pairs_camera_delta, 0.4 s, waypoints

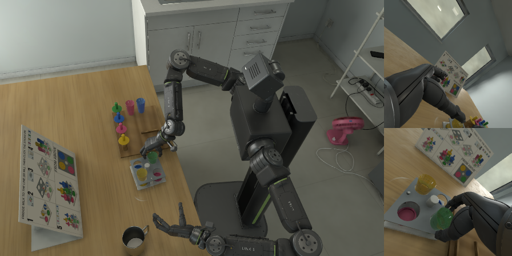R -181 126 1405, -7 64 76, -99 5 -14, 54, tips 13 6 105, 20 73 106, 5 73 105, -8 34 54, -18 34 49. L -85 293 1089, -46 -71 53, 88 -31 35, 81, tips 13 10 103, 18 -89 104, 3 -90 105, -11 -90 102, -24 -88 86. Base. Camera 1260, 8 -63 -77

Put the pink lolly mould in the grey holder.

R: position x=-5 y=-35 z=-16 rotation rx=+0.3 ry=-2.2 rz=-2.5 grip=+1 thumb thumb_x=+0 thumb_y=+0 thumb_z=+0 index index_x=+0 index_y=+0 index_z=+0 middle middle_x=+0 middle_y=+0 middle_z=+0 ring ring_x=+0 ring_y=-1 ring_z=+1 little little_x=+1 little_y=-1 little_z=+1 | L: position x=+0 y=+0 z=+0 rotation rx=-0.1 ry=+0.0 rz=+0.0 | base forward=+0 left=+0 turn_left=+0.0
